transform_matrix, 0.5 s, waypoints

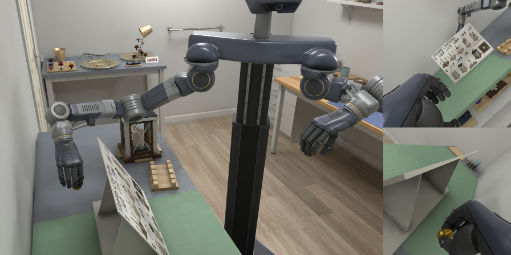R 434 -567 997, 7 3 -100, 77 64 7, 9, tips 16 37 123, 20 62 125, 3 61 125, -12 57 122, -27 59 109. L 412 163 1183, 6 -20 -98, -33 92 -20, 44, tips 15 -17 124, 21 -77 125, 4 -76 125, -13 -77 121, -28 -79 109. Base. Camera 1323 -63 1647, -90 -13 -42, -15 99 2
right matrix: -0.636 0.769 0.073 0.434 0.772 0.636 0.026 -0.567 -0.026 0.073 -0.997 0.997; gripper: 0.009; thumb: 0.016 0.037 0.123; index: 0.020 0.062 0.125; middle: 0.003 0.061 0.125; ring: -0.012 0.057 0.122; little: -0.027 0.059 0.109
left matrix: -0.941 -0.333 0.057 0.412 -0.338 0.920 -0.197 0.163 0.013 -0.204 -0.979 1.183; gripper: 0.044; thumb: 0.015 -0.017 0.124; index: 0.021 -0.077 0.125; middle: 0.004 -0.076 0.125; ring: -0.013 -0.077 0.121; little: -0.028 -0.079 0.109
base: 0.000 0.000 0.000

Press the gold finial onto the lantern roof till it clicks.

right matrix: -0.635 0.769 0.073 0.434 0.772 0.635 0.029 -0.567 -0.024 0.074 -0.997 1.108; gripper: 0.000; thumb: 0.017 0.061 0.112; index: 0.020 0.044 0.118; middle: 0.005 0.050 0.120; little: -0.027 0.060 0.109
left matrix: -0.941 -0.333 0.059 0.412 -0.338 0.920 -0.198 0.163 0.012 -0.206 -0.978 1.183; middle: 0.004 -0.077 0.125
